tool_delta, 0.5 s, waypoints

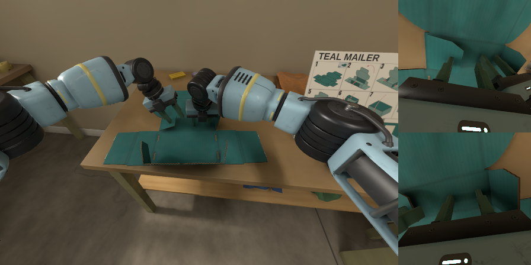R 10 422 436, 0 97 25, 100 0 2, 48. L -95 393 435, 43 90 1, 90 -43 1, 48. Base. Head 0 48. Camera 439, 0 74 67, 100 0 0

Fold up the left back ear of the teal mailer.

R497499507500498500501 L501506444519500500496
